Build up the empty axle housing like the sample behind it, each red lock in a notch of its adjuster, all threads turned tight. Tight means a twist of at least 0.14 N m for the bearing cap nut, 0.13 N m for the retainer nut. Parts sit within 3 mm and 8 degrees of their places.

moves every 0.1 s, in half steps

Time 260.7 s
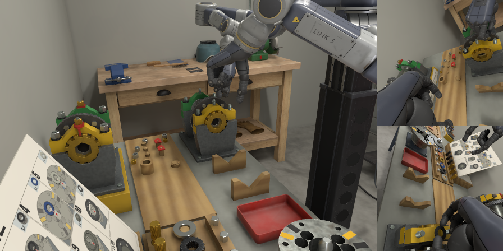C523 R530579494487599503472499404010t518529607i518563608m507545564r490542557l478541552e519516592 L522555425500600500572500431027t515483624i515424625m506457574r490460566l478461560e600540375

R519540503500516503500
R507524501502508501500
R504508501500504500500
R502500501
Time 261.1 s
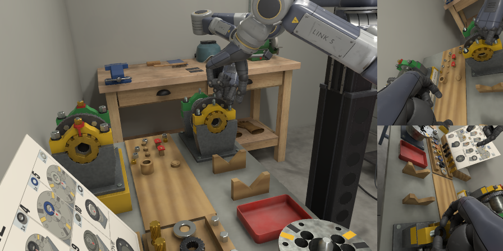C523 R532585494487599504465499407010t518529607i518563608m507545564r490542557l478541552e515523588 L522555425500600500572500431027t515483624i515424625m506457574r490460566l478461560e600540375

hold
hold
hold
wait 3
R503504500
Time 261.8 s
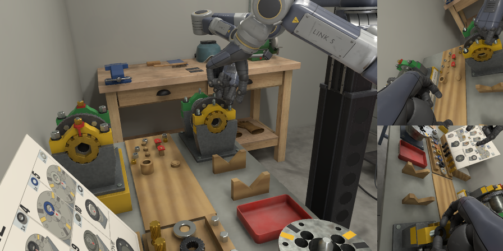C523 R532585494487599504464499407010t518529607i518563608m507545564r490542557l478541552e516523589 L522555425500600500572500431027t515483624i515424625m506457574r490460566l478461560e600540375

R501508498
R501512498
R503514500
R503516503t499503498
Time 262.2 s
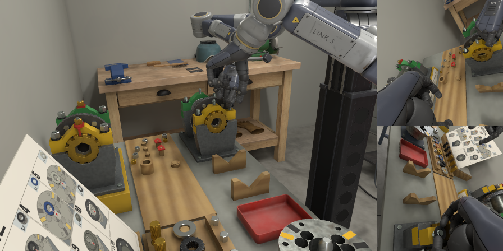C523 R532587494487599504464499407010t518529607i518563608m507545564r490542557l478541552e515525588 L522555425500600500572500431027t515483624i515424625m506457574r490460566l478461560e600540375

R503514503
R502508501
hold
hold
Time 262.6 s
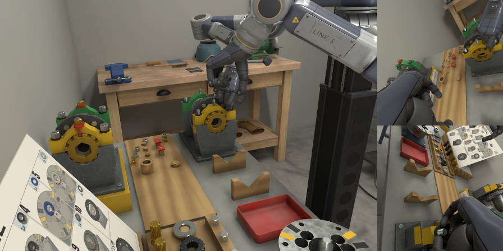C523 R532590494487599504464499407009t517529607i518563608m507545564r490542557l478541552e515527588 L522555425500600500572500431027t515483624i515424625m506457574r490460566l478461560e600540375

hold
Rt499501499i500498499
Rt501500500i500499500
Rt500498500i500502500
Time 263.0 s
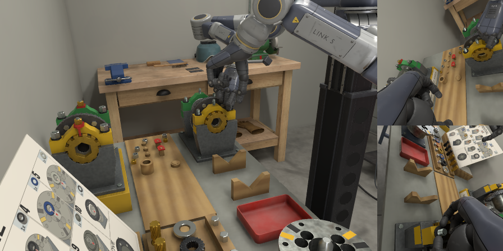C523 R532590494487599504464499407010t517529607i518563608m507545564r490542557l478541552e515527588 L522555425500600500572500431027t515483624i515424625m506457574r490460566l478461560e600540375

Rt500497500i500503500
Rt499494501i499507500m500500502r500500501l500500501
Rt499496500m500499505r500500502l501498503
Rt500498499m500499507r500499506
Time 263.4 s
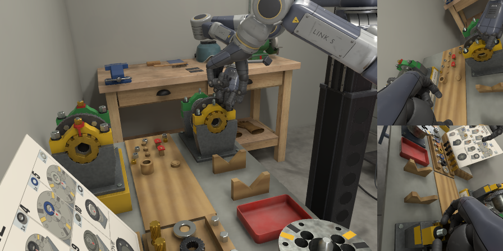C523 R532589494487599504464499407018t517524607i517569608m507544566r490542558l478540553e515527588 L522555425500600500572500431027t515483624i515424625m506457574r490460566l478461560e600540375

Rm500500506l501498503
Rm500500504r500499505l501499503
Rm500500503r500499503l500500502
Ri500500499r500500502l500500502
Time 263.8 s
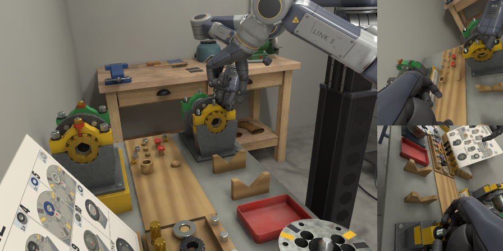C523 R532589494487599504464499407018t517524606i517570608m507544574r490540565l479539557e515527588 L522555425500600500572500431027t515483624i515424625m506457574r490460566l478461560e600540375

Rr500500501
Rl500500502
R502490501
R502474501e498470499 Le497502500
R502462501
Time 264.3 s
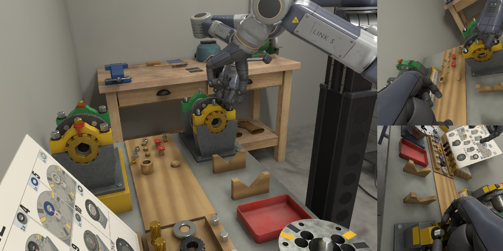C523 R532587494487599504464499407018t517524606i517570607m507544574r490540566l479539559e515524588 L522555425500600500572500431027t515483624i515424625m506457574r490460566l478461560e600540375

R502454501
R503464503
R503492503
R502508501
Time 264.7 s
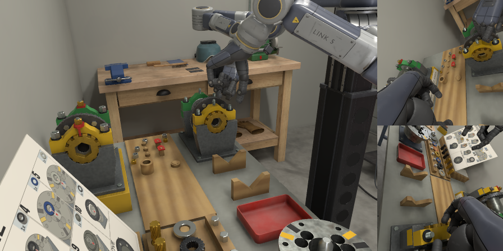C523 R532581494487599504464499407018t517524606i517570607m507544574r490540566l479539560e516519588 L522555425500600500572500431027t515483624i515424625m506457574r490460566l478461560e599540375

hold
hold
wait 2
Rt500498504i499504506
Rt501489513i498514515
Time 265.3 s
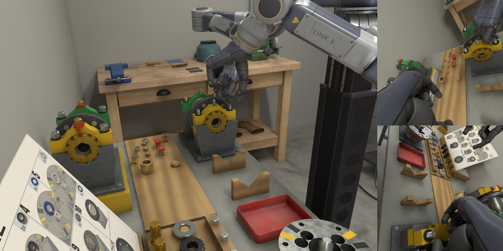C523 R532581494487599504464499407019t517523607i516571609m507544574r490540566l479539560e515520588 L522555425500600500572500431027t515483624i515424625m506457574r490460566l478461560e599540375

Rt502477517i498527516
Rt498470512i500528508
Rt498477503
Rt498489499i501507498
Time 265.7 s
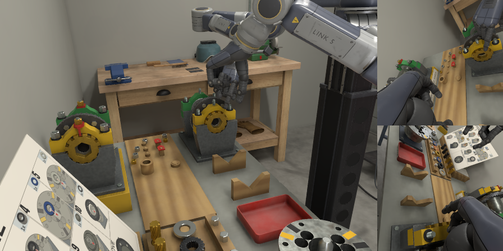C523 R532581494487599504464499407062t517496624i515602625m507544574r490540566l479539560e515520588 L522555425500600500572500431027t515483624i515424625m506457574r490460566l478461560e599540375

Rt499495499i500502499
Ri500501500
hold
hold
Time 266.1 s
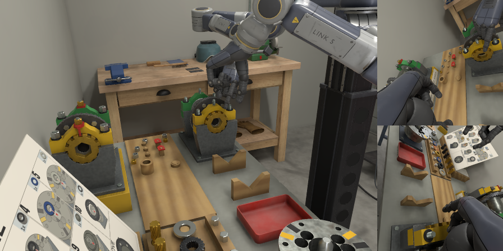C523 R532581494487599504464499407072t515488623i515606623m507544574r490540566l479539560e515520588 L522555425500600500572500431027t515483624i515424625m506457574r490460566l478461560e599540375

R496478505500502497500t500504501i500491502
R484454510498506493500t500512502i500489502
R461444519495512491500t500513501i500488501
R438444531495514488500t500512500i500489500
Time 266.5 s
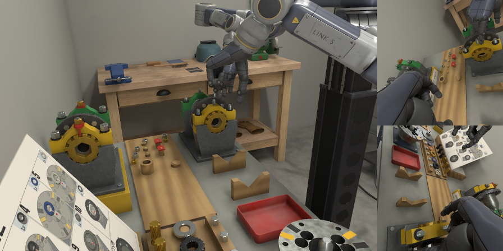C523 R528574496491600503460499408055t515498625i515594626m507544574r490540566l479539560e521515595 L522555425500600500572500431027t515483624i515424625m506457574r490460566l478461560e599540375

R419458542495514488500t500510500i500490500e563488568
R408474546493516486500t500512500i500490500
R403492545493516486500t500512500i500489500
R403508545493514486500t500510500i500489500
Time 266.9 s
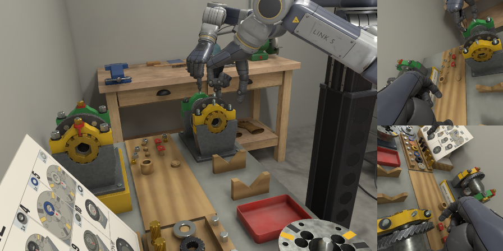C523 R508567505501600498449499414034t515513625i515580626m507544574r490540566l479539560e532516607 L522555425500600500572500431027t515483624i515424625m506457574r490460566l478461560e599540375

R408522546493516486500t500509500i500489500e517542520
R410532545492516488500t500509500i500494500e509540508
R416544542491516490500t500500499i500496499e505544504
R421556539491516490500t500505499i500491498m500500498r500500498l500501498
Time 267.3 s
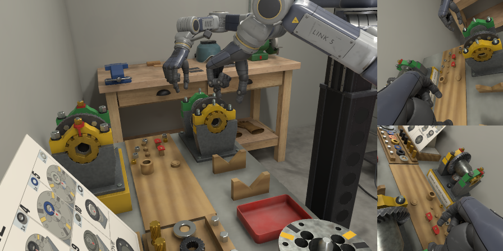C523 R488574515511599491439499420019t515522624i515570626m507544574r490540566l479539560e535526610 L522555425500600500572500431027t515483624i515424625m506457574r490460566l478461560e599541375

R429568535493516489500t500501500i500498500m499500500r500500501l500501500
R439580530493516489500t500505500i500497500m500500499r500500499l500500499
R451588524491516490500t500501501i500504501m500500501r500500501l501500501e500564487
R462592521489516491500t500501500m500500501e504564485
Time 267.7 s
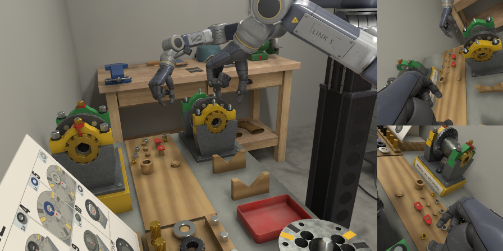C523 R474592521518597482430500428015t515525624i516566625m507543573r490540565l479539559e535539608 L522555425500600500572500431027t515483624i515424625m506457574r490460566l478461560e599540375

R474594515491514492500e506560484
R485590511491514492500e507556485
R492568506494510495500
R497544503495508496500
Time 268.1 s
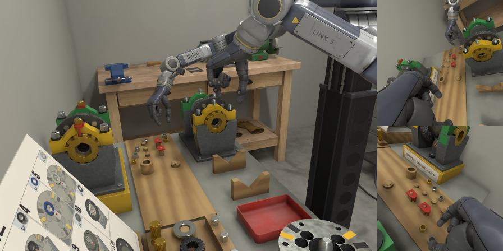C523 R470609523522594474424500435016t515525624i516569626m506543574r490540566l479539559e537551605 L522555425500600500572500431027t515483624i515424625m506457574r490460566l478461560e599540375

R502522501
hold
hold
hold
hold
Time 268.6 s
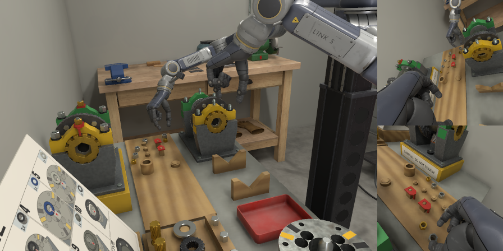C523 R470614524523593472422500437016t515525624i516569626m506543574r490540566l479539559e537554604 L522555425500600500572500431027t515483624i515424625m506457574r490460566l478461560e599540375

hold
R501496498
hold
R503498500
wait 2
R503512500500504500500
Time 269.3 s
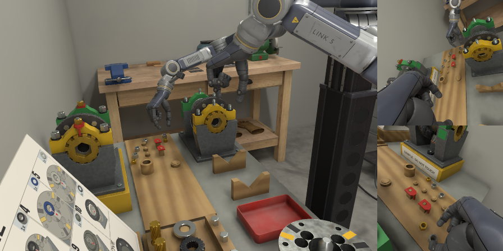C523 R470613523523593472422500437016t515525624i516569626m506543574r490540566l479539559e537553604 L522555425500600500572500431027t515483624i515424625m506457574r490460566l478461560e599540375

R503526500500508500500
R503532500
R503530500499504502500
R503526500
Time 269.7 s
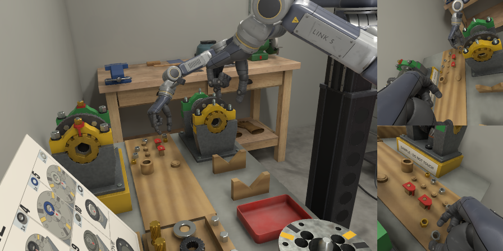C523 R470620523521593471420500440016t515525624i516569626m506543574r490540566l479539559e539557603 L522555425500600500572500431027t515483624i515424625m506457574r490460566l478461560e599540375

R502522501500500500500e498506493
R502514501
hold
hold
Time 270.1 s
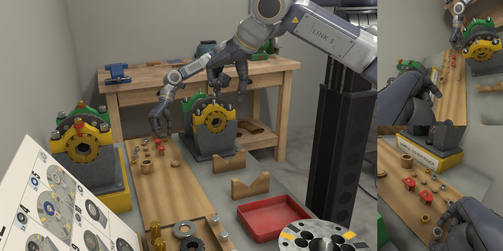C523 R470623523521593471420500440016t515525624i516569626m506543574r490540566l479539559e539558602 L522555425500600500572500431027t515483624i515424625m506457574r490460566l478461560e600540375

hold
Rt500505500i500494500
hold
Ri500494500
Rt499504500i500494500
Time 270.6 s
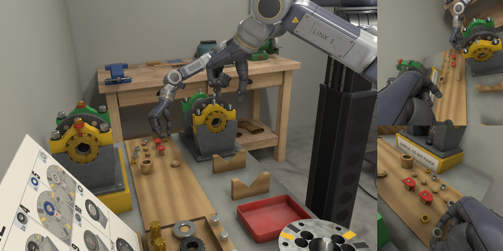C523 R470623523521593471420500440009t516530624i516563626m506543574r490540566l479539559e539558602 L522555425500600500572500431027t515483624i515424625m506457574r490460566l478461560e600540375

Ri500494500
Rt500500499i500497499
Rt501505498i501494497m500500499r500500499l500500499
Rt502510497i502490496m500500497r500500497l500500497
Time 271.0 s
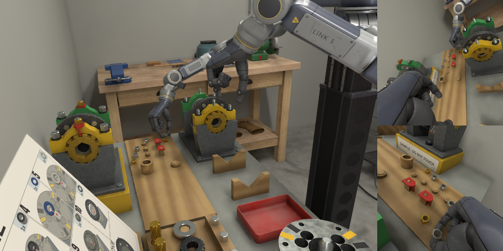C523 R470623523521593471420500440007t515529624i516560625m506544574r490540566l479539559e539558602 L522555425500600500572500431027t515483624i515424625m506457574r490460566l478461560e600540375

Rt502513497i502490497
Rt501512497m500500497r500500497l501500497
Ri501490497m500500497r500500497
Ri501489496m500500497r500500497l500500498
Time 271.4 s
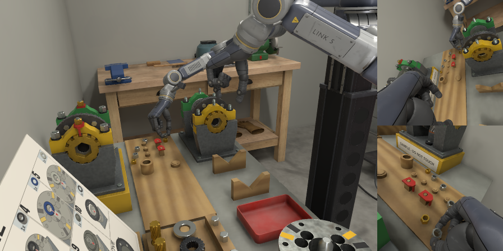C523 R470623523521593471420500440006t516531624i516560625m506544571r490540562l479539556e539558602 L522555425500600500572500431027t515483624i515424625m506457574r490460566l478461560e600540375

Rt501510497m500500497r500500497l500500498
hold
Rm500500497r500501497l500501498
R503486500500498500500
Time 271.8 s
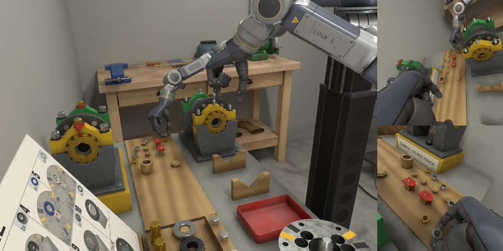C523 R470623523521593471420500440006t516531624i516560625m507544567r491540559l479540553e539558602 L522555425500600500572500431027t515483624i515424625m506457574r490460566l478461560e600540375

R503464500500494500500i502490497m500500497l500501498
R504446501500484500500t501511497r499501499l500501499
R508438499500472500500
R515434497500464500500m500501498r499501499l500501499e478472498
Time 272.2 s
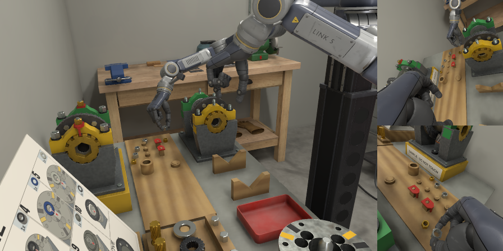C523 R471613523525593474428500431006t516531624i516560625m507544564r490541557l478541551e537554603 L522555425500600500572500431027t515483624i515424625m506457574r490460566l478461560e600540375

R518434497500462500500e477470496
R521436497500462500500e477474494
R525436498500462500500e477472494
R527436499498462499500e478472492
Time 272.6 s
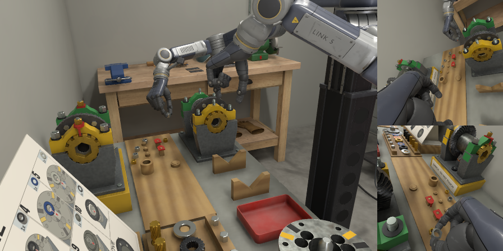C523 R476599523531594482450500413007t516531624i516560625m507545562r490542556l478542551e532548603 L522555425500600500572500431027t515483624i515424625m506457574r490460566l478461560e599540375

R527438499498462499500e475468490
R528440497500464500500e476472488
R531440497500464500500e477474486
R534440497501462498500e476470485
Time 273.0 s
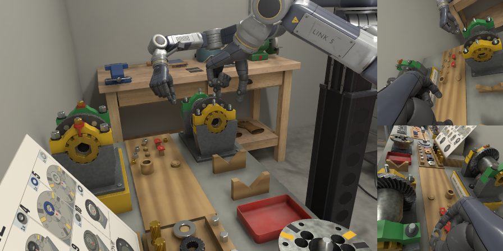C523 R482585523534594491477499403007t516531624i516560625m507545562r490542556l478542551e528542601 L522555425500600500572500431027t515483624i515424625m506457574r490460566l478461560e599540375

R537442497501462498500e477468486
R542454496500462500500
R547470497500464500500
R541496498500466497500
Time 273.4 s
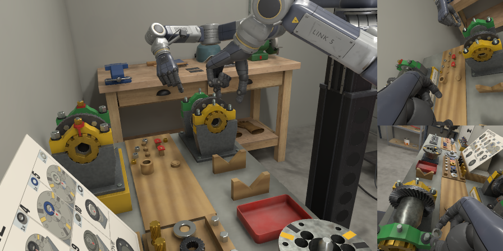C523 R491576522535594502505500400007t516531624i516560625m507545562r490542556l478542551e524537599 L522555425500600500572500431027t515483624i515424625m506457574r490460566l478461560e599540375

R524520499500472497500
R510528500500482500500
R502516501500492500500
hold
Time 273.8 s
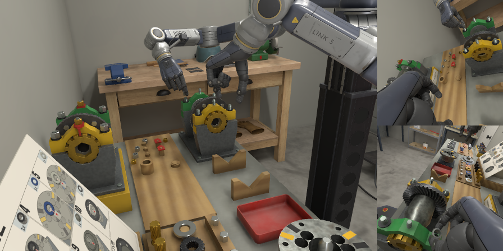C523 R493580522535593507520500402007t516531624i516560625m507545562r490542556l478542551e523539596 L522555425500600500572500431027t515483624i515424625m506457574r490460566l478461560e599540375

R503498500
hold
hold
R500504500
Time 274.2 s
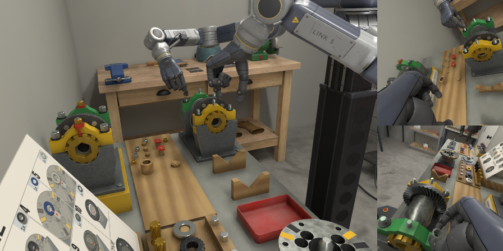C523 R494580522535593507520500402007t516531624i516560625m507545562r490542556l478542551e522539596 L522555425500600500572500431027t515483624i515424625m506457574r490460566l478461560e599540375

R500510500
R500514500e498502496
R502514501e498498499
R503510500e500504497
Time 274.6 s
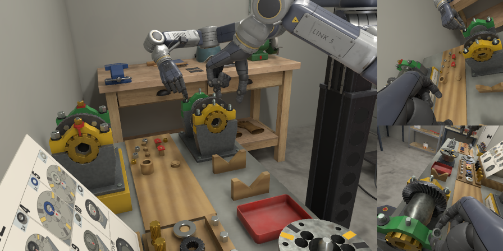C523 R493583522535593507520500402007t516531624i516560625m507545562r490542556l478542551e522539596 L522555425500600500572500431027t515483624i515424625m506457574r490460566l478461560e599540375

Re498504496
hold
hold
Rt502508498i501492498r500501500
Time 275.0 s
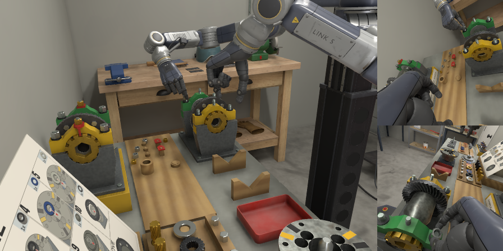C523 R493583522535593507520500402006t516531624i516560625m507545562r490542556l478542551e522540595 L522555425500600500572500431027t515483624i515424625m506457574r490460566l478461560e600540375

Rt500503499i500497499
Rt500499500i500501500r500499500
Rt500498500i500502500r500499500
Rt500498500i500502500
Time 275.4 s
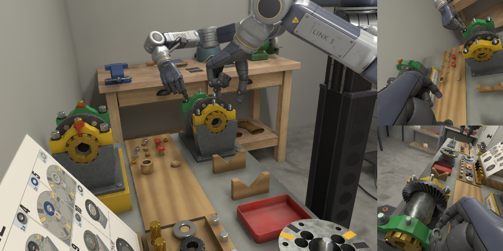C523 R493583522535593507520500402009t516529624i516562626m507545562r490541556l478542551e522540595 L522555425500600500572500431027t515483624i515424625m506457574r490460566l478461560e600540375

hold
R505498504500500503500i500502500m500500501r500500501l500500501
R514498517498496512500t500501500m500499505r500499502l500498503
R520498527495494522500t499500500i499502500m500499506r500499506l501497504
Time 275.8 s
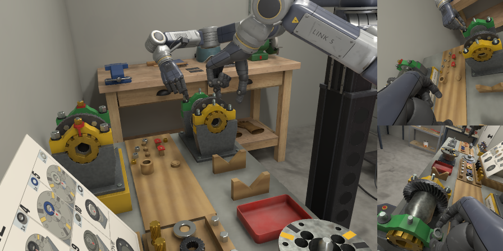C523 R494583523532595507521500402012t516528624i516566626m507544564r490541557l478541552e524540598 L522555425500600500572500431027t515483624i515424625m506457574r490460566l478461560e600540375

R494498516492492525500m500500506l501498505
R466498498492492525500i500497499m500500505r500500504
R472500474494492526500i500494498m500500502e489494491
R502500463494492526500i500492498m500499501r500500501
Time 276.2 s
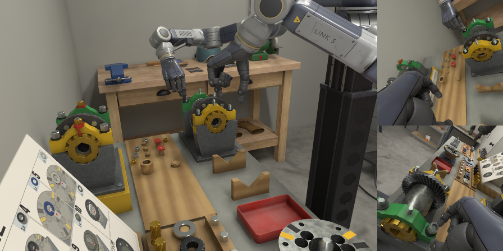C523 R490583522513599504527500404012t515528624i515567625m507544571r490540563l479539557e526540599 L522555425500600500572500431027t515483624i515424625m506457574r490460566l478461560e600540375

R537500481492492522500m500500501r500500501l500500501
R556498510493494518500i500500501m500500502r500500502l500500502 L506496502499500502500
R539498535
R506498539t506505500e523502519
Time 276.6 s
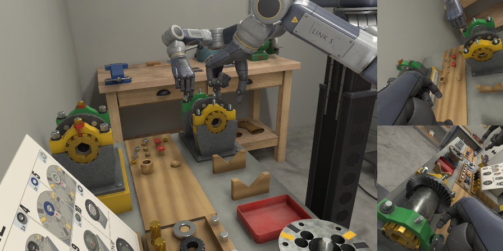C523 R497583523500600500531500405013t513526624i515565626m507544572r490540565l478539558e533543605 L522555425500600500572500431027t515483624i515424625m506457574r490460566l478461560e600540375

R469500519500500500500m499500501e489490494
R449500489t501501500m499500501r500500501e466490475
R464500468t499500500i499499499m500500501l501500501e465494471
R497502463i499494498e478500479
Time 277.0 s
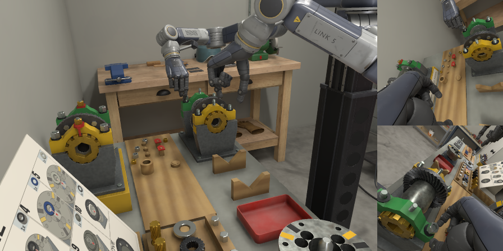C523 R490583522500600500532500405011t516529624i515567626m506543573r490540566l478539559e529541602 L522555425500600500572500431027t515483624i515424625m506457574r490460566l478461560e599540375

R534500484m500500501e505502504
R554498513e528506523
R537498533t503501500e532506527
R506498539t505505500i500500501e520500517
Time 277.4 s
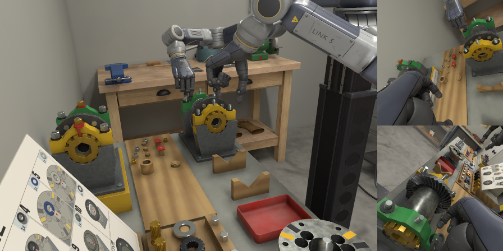C523 R497583522500600500532500405014t512525625i515565625m506543574r490540566l479539560e533542606 L522555425500600500572500431027t515483624i515424625m506457574r490460566l478461560e600540375

R469500519t502502500
R449500489
R463500467i499498499
R497502463i500494498
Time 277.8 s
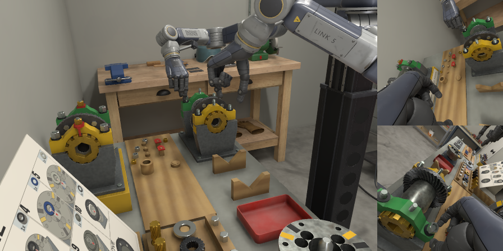C523 R491583523500600500532500405012t515529625i515569626m506543574r490540566l479539560e529542602 L522555425500600500572500431027t515483624i515424625m506457574r490460566l478461560e599540375

R535500483i500498499e506500505
R555498512e528500526
R539496535
R506498539
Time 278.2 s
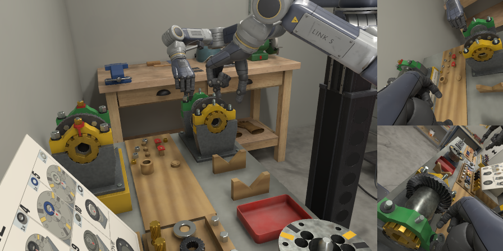C523 R497583522500600500532500405014t513525625i515565625m506543574r490540566l479539560e533542606 L522555425500600500572500431027t515483624i515424625m506457574r490460566l478461560e600540375

R466500519 L501500498
R449502489
R464500468i499499500e466492472
R497500463i500494499e478492482
